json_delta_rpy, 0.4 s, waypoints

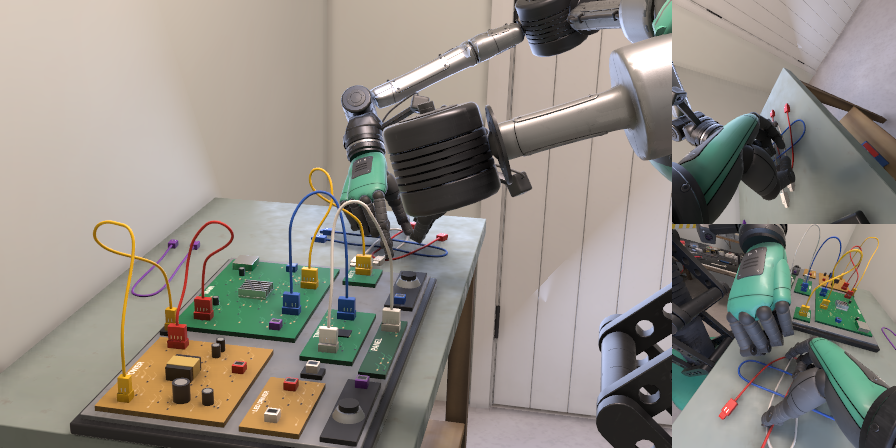R 452 -209 15, -42 3 -91, 7 100 0, 64, tips 15 -8 124, 15 99 125, 6 44 74, -10 40 66, -22 39 59. L 415 -163 35, 41 0 -91, 1 100 1, 4, tips 18 -33 106, 18 -61 108, 6 -43 74, -10 -40 66, -21 -39 60. Base. Camera 185 1162 514, 24 -91 -32, -97 -26 0

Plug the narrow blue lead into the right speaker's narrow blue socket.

{"right": {"position": {"x": -0.4, "y": -2.7, "z": -4.4}, "rotation": {"roll": -0.1, "pitch": -0.1, "yaw": -0.1}, "grip": 0.36, "thumb": {"thumb_x": 0.4, "thumb_y": 24.0, "thumb_z": 2.4}, "index": {"index_x": 1.2, "index_y": -22.8, "index_z": 2.3}, "middle": {"middle_x": 0.0, "middle_y": 0.0, "middle_z": -3.0}, "ring": {"ring_x": 0.0, "ring_y": 0.0, "ring_z": -3.0}, "little": {"little_x": 1.0, "little_y": 0.0, "little_z": -2.0}}, "left": {"position": {"x": 0.1, "y": 0.0, "z": -0.1}, "thumb": {"thumb_x": 0.2, "thumb_y": -0.2, "thumb_z": -0.4}, "index": {"index_x": -0.1, "index_y": -0.7, "index_z": -0.4}, "middle": {"middle_x": 0.0, "middle_y": -0.1, "middle_z": 0.2}, "ring": {"ring_x": -0.1, "ring_y": 0.4, "ring_z": 0.1}, "little": {"little_x": 0.3, "little_y": -0.2, "little_z": 0.8}}, "base": {"forward": -0.1, "left": 0.0, "turn_left": 0.0}}
